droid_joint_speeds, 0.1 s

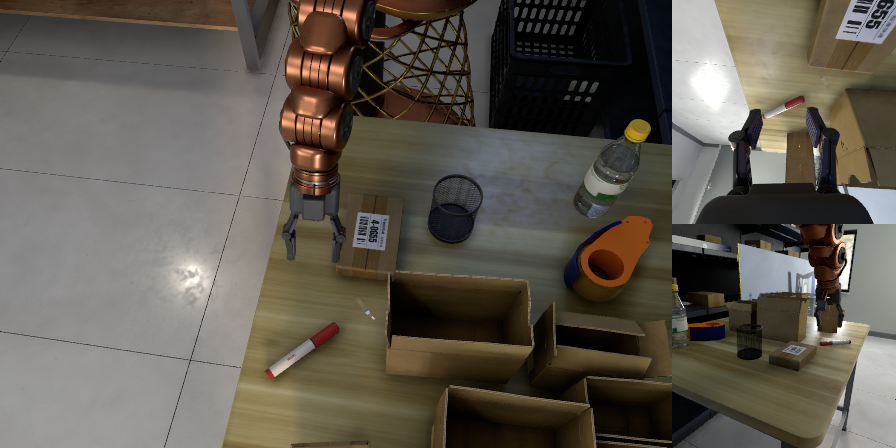R joints 66 21 3 10 1 17 -19, 324 -740 117, 18 -37 -91, 82 57 -7, 57. Torso joints 557. Camera 631 -1029 891, -34 39 -86, 79 61 -4

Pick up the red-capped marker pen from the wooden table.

[-0.22, 0.17, -0.04, -0.11, -0.45, -0.14, 1.47, 0.41, 0.000]
